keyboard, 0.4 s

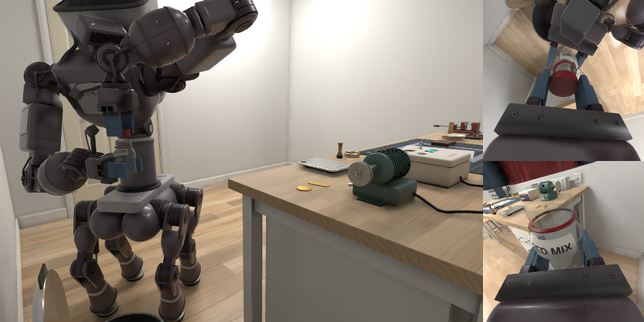R -296 185 750, 95 0 -32, -32 1 -95, 52. L -312 87 752, 0 100 0, 16 0 99, 44. Camera 1005, 0 22 98, 100 1 0

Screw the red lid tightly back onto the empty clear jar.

R> r1 x9 L> d1 f4 x10
